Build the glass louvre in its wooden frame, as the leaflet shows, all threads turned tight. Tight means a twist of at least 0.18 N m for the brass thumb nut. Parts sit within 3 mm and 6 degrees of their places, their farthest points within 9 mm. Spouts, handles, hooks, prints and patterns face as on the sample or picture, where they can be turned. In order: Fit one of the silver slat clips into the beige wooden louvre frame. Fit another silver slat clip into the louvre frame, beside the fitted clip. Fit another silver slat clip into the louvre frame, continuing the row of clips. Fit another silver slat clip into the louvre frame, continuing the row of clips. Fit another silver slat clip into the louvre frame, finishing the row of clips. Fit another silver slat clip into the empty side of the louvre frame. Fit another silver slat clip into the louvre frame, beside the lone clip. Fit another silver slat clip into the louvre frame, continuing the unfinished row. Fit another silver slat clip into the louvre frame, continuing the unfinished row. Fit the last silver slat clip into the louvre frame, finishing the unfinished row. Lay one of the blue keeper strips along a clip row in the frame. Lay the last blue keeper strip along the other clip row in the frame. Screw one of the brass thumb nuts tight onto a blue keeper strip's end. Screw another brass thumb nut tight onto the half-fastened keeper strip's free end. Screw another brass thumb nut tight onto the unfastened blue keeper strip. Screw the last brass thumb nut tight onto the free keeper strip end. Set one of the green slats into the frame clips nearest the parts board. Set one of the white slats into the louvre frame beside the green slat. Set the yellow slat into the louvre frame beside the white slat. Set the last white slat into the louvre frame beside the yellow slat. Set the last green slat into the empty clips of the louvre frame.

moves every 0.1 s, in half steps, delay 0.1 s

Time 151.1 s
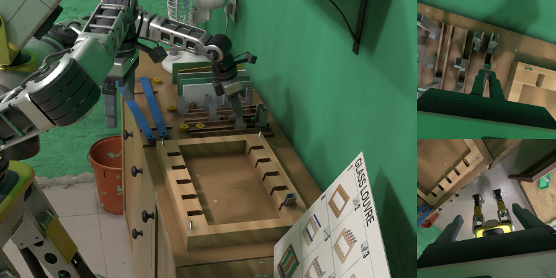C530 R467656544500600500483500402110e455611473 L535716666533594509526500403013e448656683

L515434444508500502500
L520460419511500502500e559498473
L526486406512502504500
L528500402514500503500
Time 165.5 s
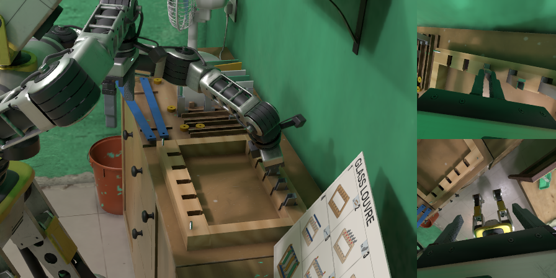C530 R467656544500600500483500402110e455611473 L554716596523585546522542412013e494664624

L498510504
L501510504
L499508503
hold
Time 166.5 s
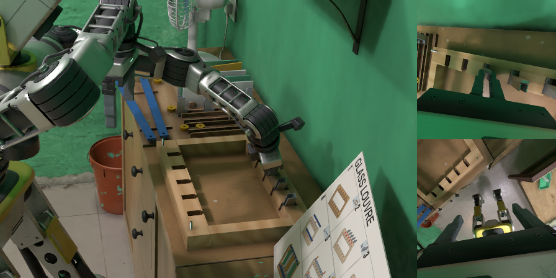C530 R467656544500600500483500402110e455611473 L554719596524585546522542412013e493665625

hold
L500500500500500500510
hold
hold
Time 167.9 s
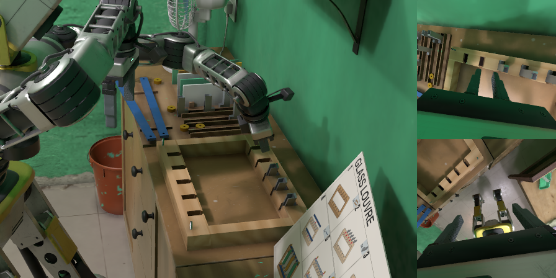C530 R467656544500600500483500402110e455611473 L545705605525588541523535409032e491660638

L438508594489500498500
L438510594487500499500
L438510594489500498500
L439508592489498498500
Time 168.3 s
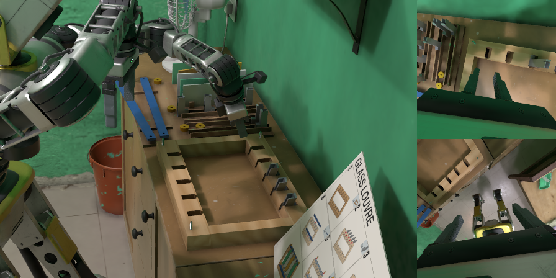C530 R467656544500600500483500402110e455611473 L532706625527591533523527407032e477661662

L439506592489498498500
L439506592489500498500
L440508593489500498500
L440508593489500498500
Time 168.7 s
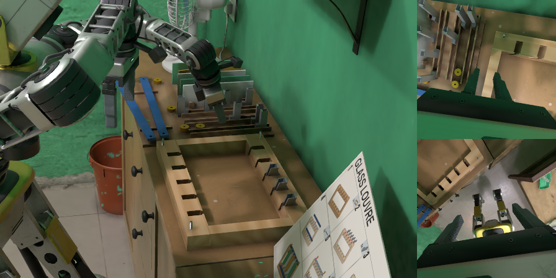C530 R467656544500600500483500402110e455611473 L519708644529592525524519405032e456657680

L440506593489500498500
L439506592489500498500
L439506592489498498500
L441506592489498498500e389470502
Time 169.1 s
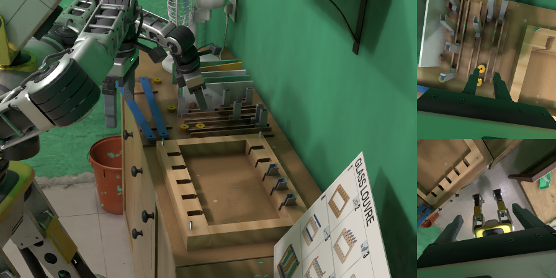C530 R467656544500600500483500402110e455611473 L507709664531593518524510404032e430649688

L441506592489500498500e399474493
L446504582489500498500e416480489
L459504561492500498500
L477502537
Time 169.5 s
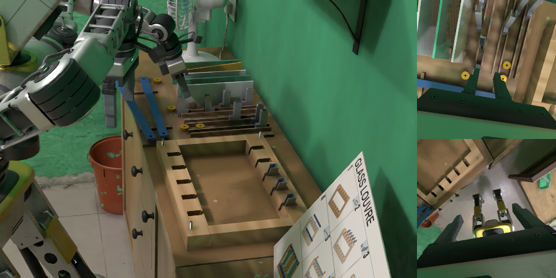C530 R467656544500600500483500402110e455611473 L495710682533594510525502403032e409643687

L487502521
L494502509498500501500
L498500504
hold
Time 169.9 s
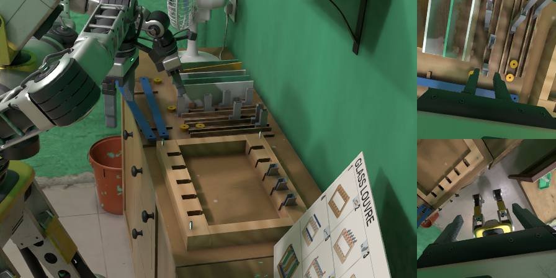C530 R467656544500600500483500402110e455611473 L492710686533594508525500403032e404642686

hold
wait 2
L500518500500498500500
L500534500
L500540500
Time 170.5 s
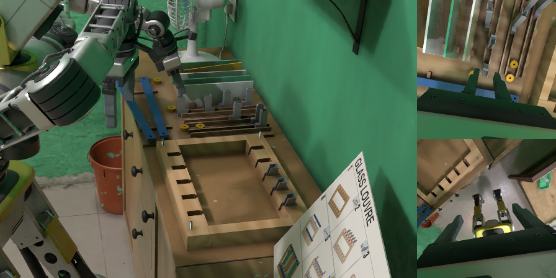C530 R467656544500600500483500402110e455611473 L492711686533594508525500403032e404642686

L500538500
L500528500502500499500
L500514500
L500504500
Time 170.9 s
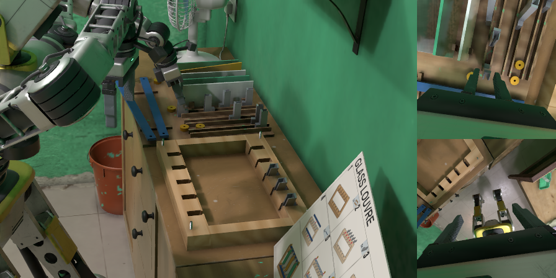C530 R467656544500600500483500402110e455611473 L492719686533594509526500403032e407642687

L500502500
L500500500500500500468
L500500500
hold
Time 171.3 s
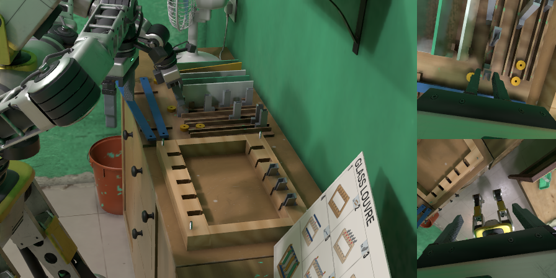C530 R467656544500600500483500402110e455611473 L492720686533594509526500403013e407642687

hold
L500496500
L500484500
L502468496
L512450482503500501500
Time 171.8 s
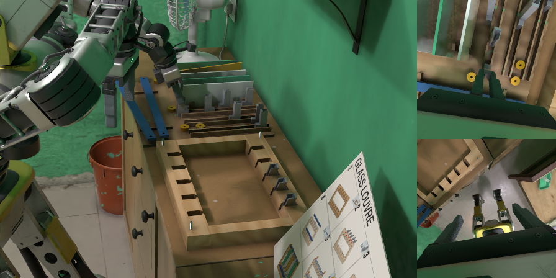C530 R467656544500600500483500402110e455611473 L492719686533594509526500403013e407642687

L527440465506500501500
L545458441509500503500
L557486423512500504500
L564500416512500504500
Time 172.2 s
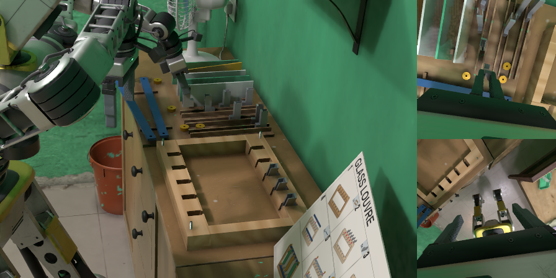C530 R466656544500600500483500402110e455611473 L497708679532594513526504403013e411643687

L564502416511502502500
L563500417513502501500
L563500417514500503500
L564502416514500503500
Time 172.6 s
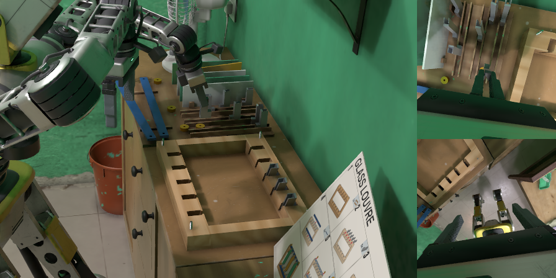C530 R467656544500600500483500402110e455610473 L511708661530593521525514404013e434650688

L564500416514500503500
L563500414512500504500e612530444
L563500414512502504500
L564500416514502503500
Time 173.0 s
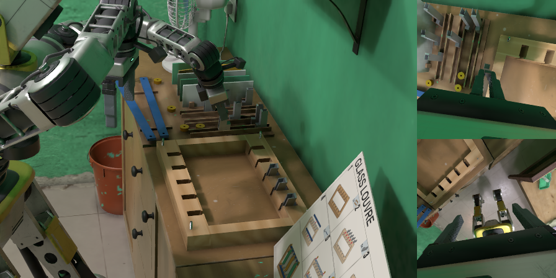C530 R467656544500600500483500402110e455611473 L524709643527591530525524406013e459659678

L561500416514500503500
L563500414513500501500
L563500414511502502500
L561500418511502502500
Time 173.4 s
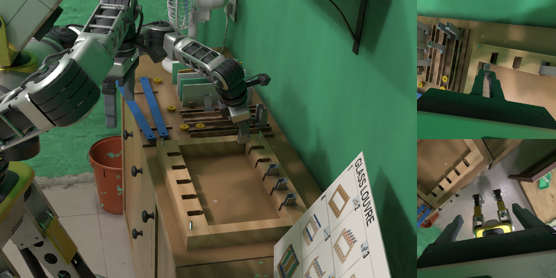C530 R467656544500600500483500402110e455611473 L538709625525589539524534409013e479663660

L555502424511502502500
L541504446510502501500
L527506468
L511508488503500501500
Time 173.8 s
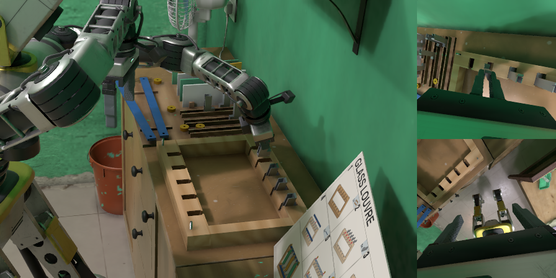C530 R467656543500600500483500402110e455611473 L549709610524586546522541412013e490663640

L503508498
L500506500500500500500
hold
hold
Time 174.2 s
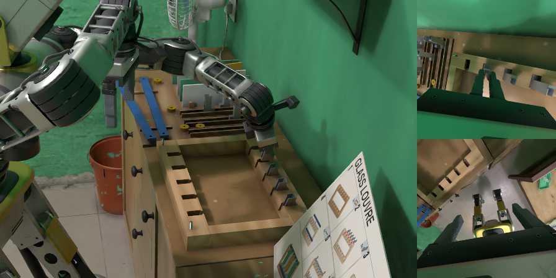C530 R467656544500600500483500402110e455611473 L551711608523585547522543412013e491663637

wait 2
L499500503
L499502506
L497506507498500501500
L499510506
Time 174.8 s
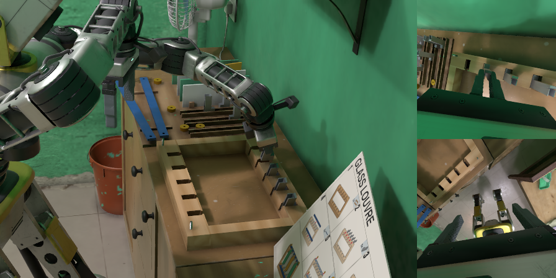C530 R467656544500600500483500402110e455611473 L551711609524585547522542412013e491664638

L498510504
L498510504
L498510504
L501510504
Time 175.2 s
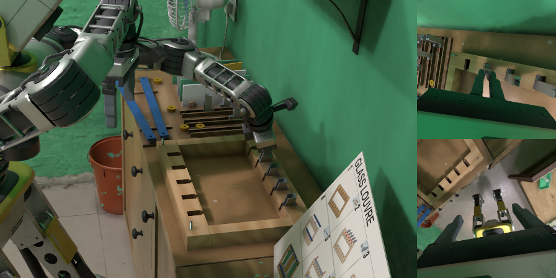C530 R467656544500600500483500402110e455611473 L550713610523586546522542412013e490664639

L499510506
L499510506
L499510506
L499512506
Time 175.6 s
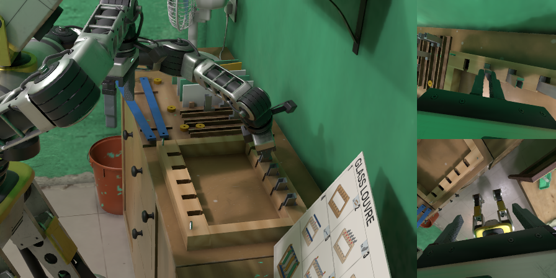C530 R467656544500600500483500402110e455611473 L550715611523586546522542412013e490665640

L499512506
L499510506
L498508504
L498508504
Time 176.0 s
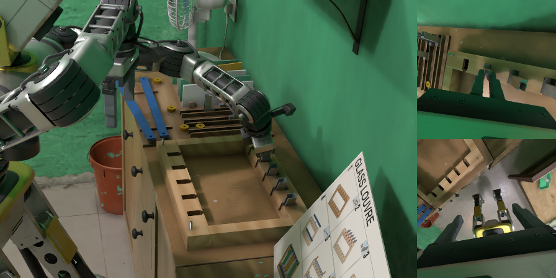C530 R467656544500600500483500402110e455611473 L550718612523586546522542412013e489666640

L499508503
L499506503
hold
hold
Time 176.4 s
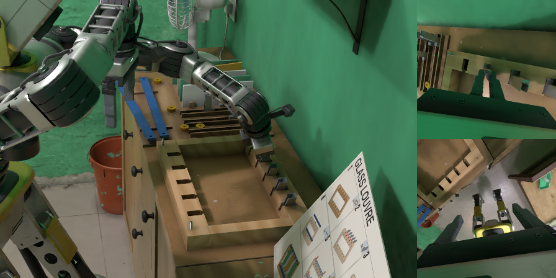C530 R466656543500600500483500402110e455611473 L550719613524585546522542412013e489667641

L500500500500500500500
hold
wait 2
L500500500500500500510
hold
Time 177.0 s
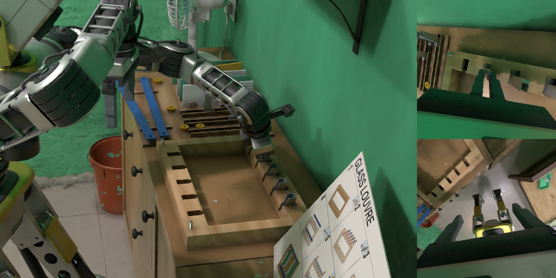C530 R467656544500600500483500402110e455611473 L550719613524585546522542412014e489667641

hold
hold
L501496497
L502484492
L502462489498500501500
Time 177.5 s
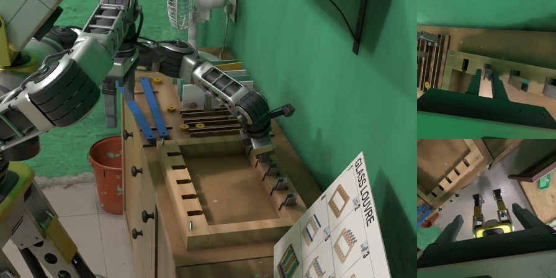C530 R467656544500600500483500402110e455611473 L550718612524585546522542412023e489667641

L497432492
L486426512494500499500
L471454553489498498500
L459488590485498496509
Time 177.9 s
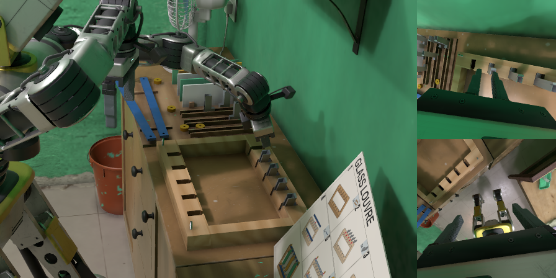C530 R467656543500600500483500402110e455611473 L548705613524587544522539411023e489662642

L454504603485500496500
L451508603486500497500
L451510600486500497500
L452510602486500497500
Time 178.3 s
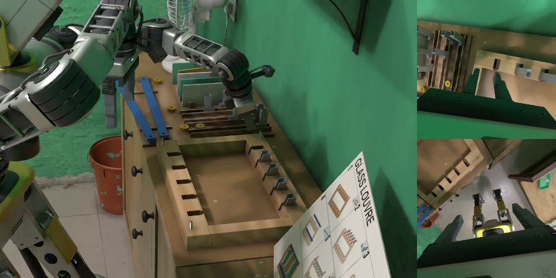C530 R467656544500600500483500402110e455611473 L538706635527590534524528407032e475661664

L452508602486500497500
L452508602486498497500
L452508602485498496500
L454508603485500496500
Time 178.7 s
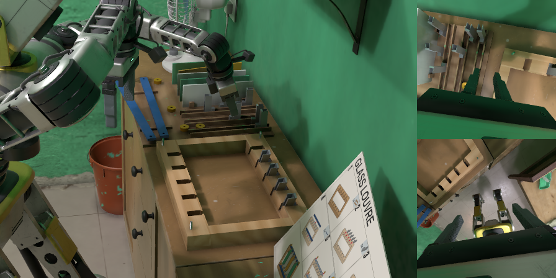C530 R467656544500600500483500402110e455611473 L528708656529592525525518405032e454658680

L452508602486500497500
L454508600486500497500
L453508599486500497500
L457506591488498496500
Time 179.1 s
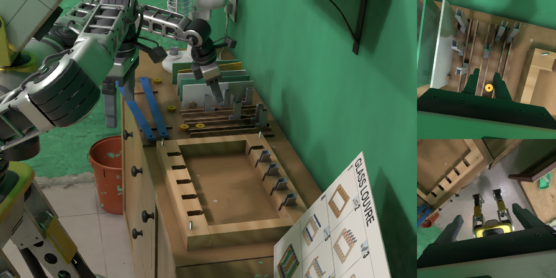C530 R467656544500600500483500402110e455611473 L518709678532594515525507403032e434651688

L470504566491498497500
L482502541494500499500e472498502
L490502521
L495500511498500501500
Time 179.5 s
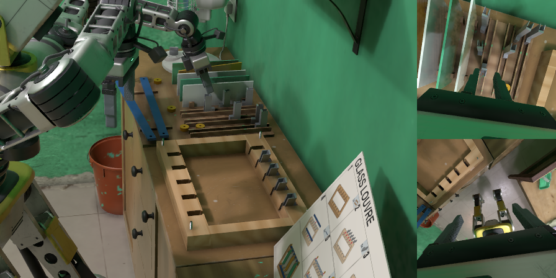C530 R467656544500600500483500402110e455611473 L512710690533594509525501403032e423647688

hold
hold
hold
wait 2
L503518501
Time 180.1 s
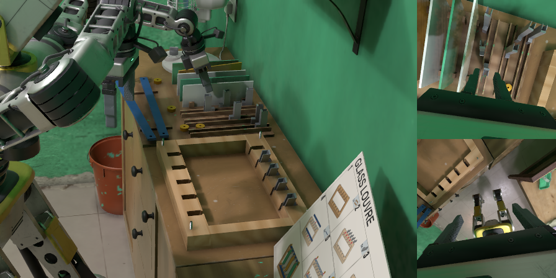C530 R467656544500600500483500402110e455611473 L512710691533594509525500403032e422647688

L503534501499498498500
L503542501
L500540500
L500528500
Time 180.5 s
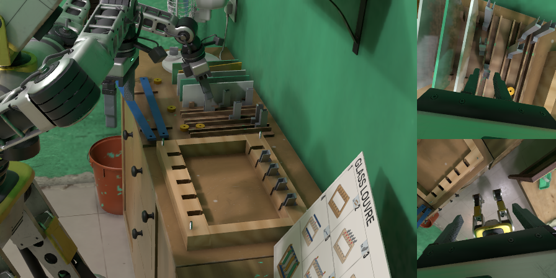C530 R467656544500600500483500402110e455611473 L512717691533594509526500403032e424647688

L500514500
L500506500
hold
hold
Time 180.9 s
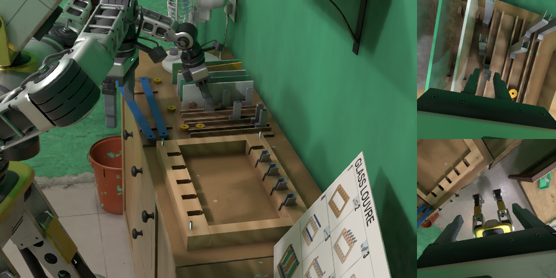C530 R467656544500600500483500402110e455611473 L512720691533594509526500403032e425648688

L500500500500500500468
hold
hold
hold
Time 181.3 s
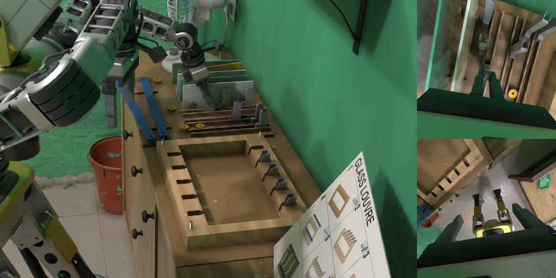C530 R467656544500600500483500402110e455611473 L512720691533594509526500403013e425648688

L500496500
L500484500
L502468496
L511456476506500501500
L524452453509500503500
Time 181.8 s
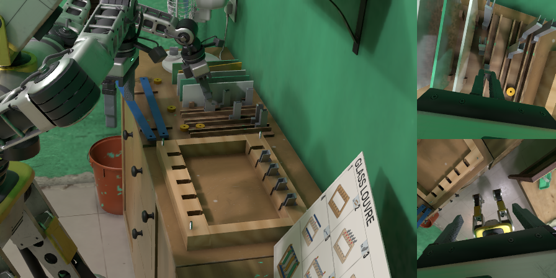C530 R467656544500600500483500402110e455611473 L513715691533594509526500403013e424647688

L537468430512500504500
L546486414515500504500
L550498409518502505500
L549498407517502503500
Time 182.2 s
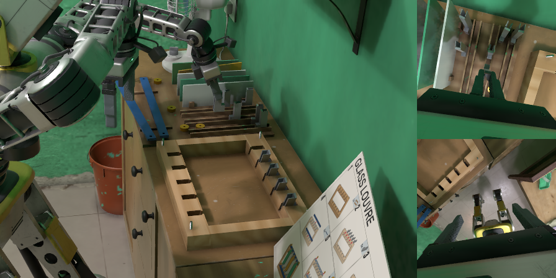C530 R467656544500600500483500402110e455611473 L521710675530593518526511404013e433651688

L549498407517500503500
L547498408517500503500
L549498407517502503500e600526448
L549498407517502503500
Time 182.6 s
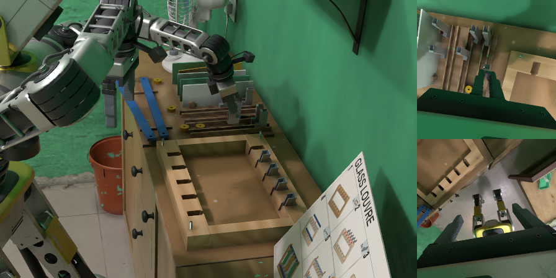C530 R467656544500600500483500402110e455611473 L531709655528591530525523406013e453658681

L549496407517500503500
L547498408515500504500
L545498412515502504500
L542498419515502504500
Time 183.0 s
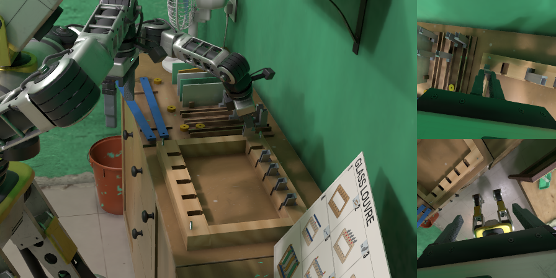C530 R467656544500600500483500402110e455611473 L541709636525588540523535409013e473663666

L531502438511500502500
L520506462507500500500
L510508486
L503508498
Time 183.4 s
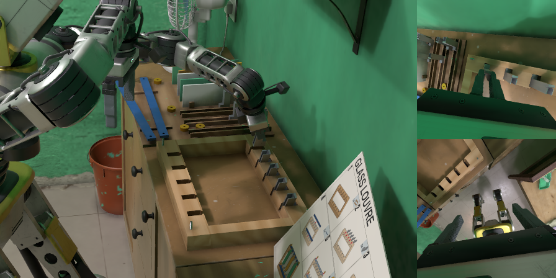C530 R467656544500600500483500402110e455611473 L547710624524585547523542412013e484664652

hold
L498502501501500502500
hold
hold
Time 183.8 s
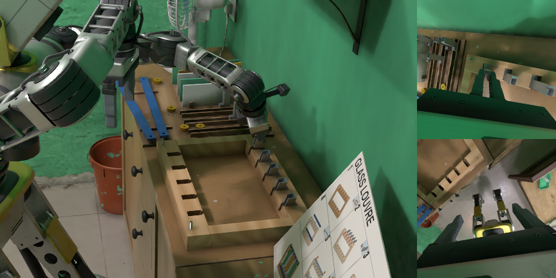C530 R467656544500600500483500402110e455611473 L547711625523585547522542412013e484664651

hold
L500500500
L499504503
L499508506
L497510507
L499510506
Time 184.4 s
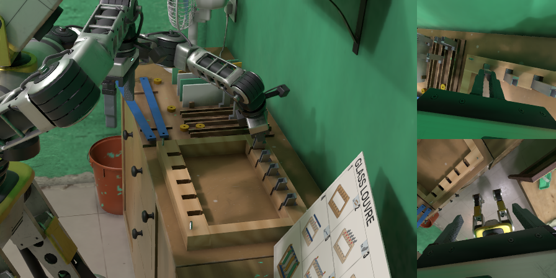C530 R467656544500600500483500402110e455611473 L547712625523585547522542412013e484665651

L499510506
L499510506
L498510504
L498510504
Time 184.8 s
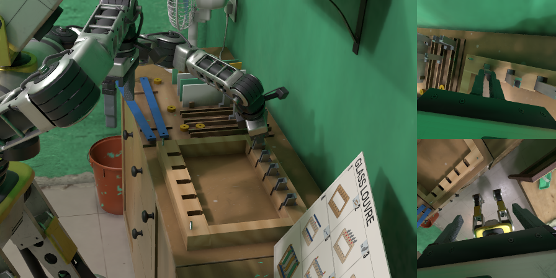C530 R467656544500600500483500402110e455611473 L547714626523585547522542412013e484665652

L499512506
L499512506
L499510506
L499508506
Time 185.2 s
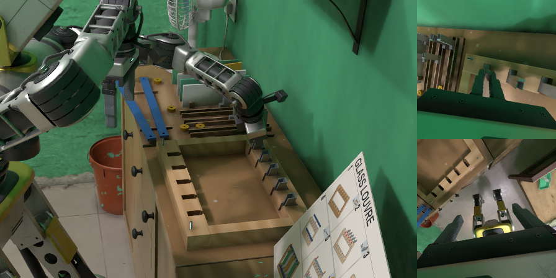C530 R467656544500600500483500402110e455611473 L546716627523585547522542412013e483666653

L499510506
L499510506
L498510504
L499508503
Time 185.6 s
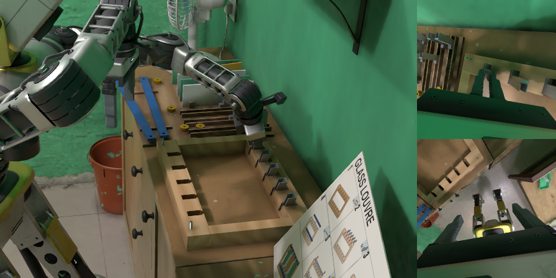C530 R467656544500600500483500402110e455611473 L546718628523585547522542412013e482667654

hold
L499504503
hold
hold
L500500500500500500500
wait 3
L500500500500500500510
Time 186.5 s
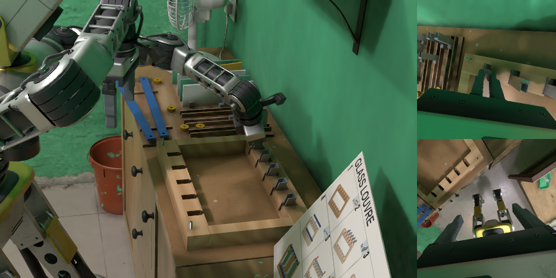C530 R467656544500600500483500402110e455611473 L546719628524585547522542412013e482667654

hold
hold
hold
L502496499
L501486494501500502500
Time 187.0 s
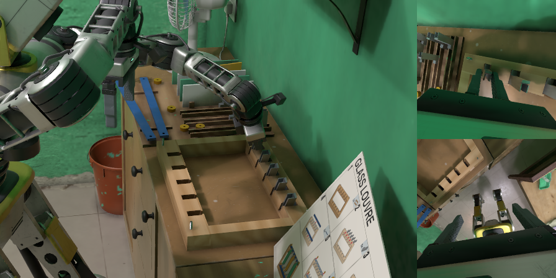C530 R467656544500600500483500402110e455611473 L546719628524585547522542412023e482667654

L504464488498500501500
L509436482496500501500
L512426497492500498500
L513450542485498496500
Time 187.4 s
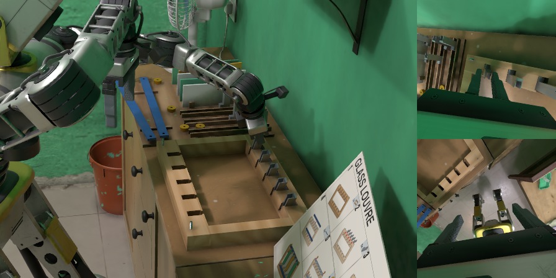C530 R467656544500600500483500402110e455611473 L547711626523586546522541412023e484665653

L512482583477498494496
L512504600474498493500
L509514600474500493500
L509518600476500492500
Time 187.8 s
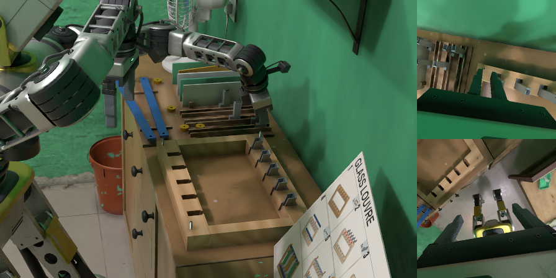C530 R467656544500600500483500402110e455611473 L550705640526591533524527407019e476662663

L509518600476498492500
L510516597477498494500
L508512584479500494500
L505510562487500494500
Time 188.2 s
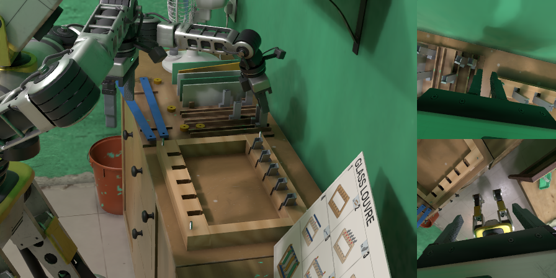C530 R467656544500600500483500402110e455611473 L552709661531594516526508404019e466662673

L503506537492500496500
L502504518496500498500
L501500509497500499500
hold
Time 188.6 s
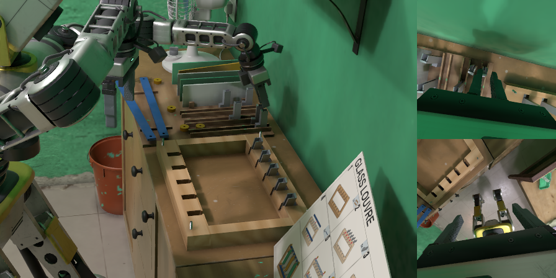C530 R467656544500600500483500402110e455611473 L552710670533594509526500403019e463662675

hold
L500500500
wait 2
L500518500
L500534500
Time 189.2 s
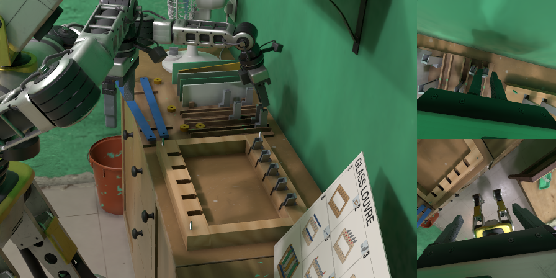C530 R467656544500600500483500402110e455611473 L552710671533594509526500403019e463662675

L501542502
L501540502
L500528500
L500516500
